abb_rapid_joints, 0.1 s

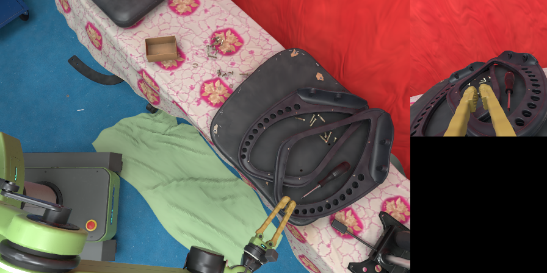R joints 16 67 145 -97 -69 -81, 985 -30 168, 60 79 -12, 78 -61 -13, 3. Torso joints 71. Camera 769 -83 1103, -3 27 -96, 100 0 -3
MoveAbsJ [16.4,67.5,145.1,-96.8,-69.5,-81.0], vmax, fine, tool0;
g_MoveTo 3.1;
Set_torso [71.0];

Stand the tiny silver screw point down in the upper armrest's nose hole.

MoveAbsJ [17.2,69.9,143.6,-98.7,-72.9,-80.2], vmax, fine, tool0;
g_MoveTo 4.3;
